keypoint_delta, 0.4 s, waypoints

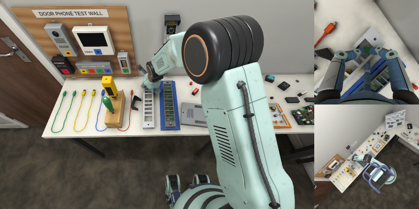R -44 643 515, -18 92 35, 94 5 33, 28, tips 0 -14 145, 14 8 145, -30 20 147. Base. Camera 682, 0 85 52, 100 0 0

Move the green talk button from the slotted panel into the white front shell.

R515497498487488511458493502t500501500i498499499m505495498
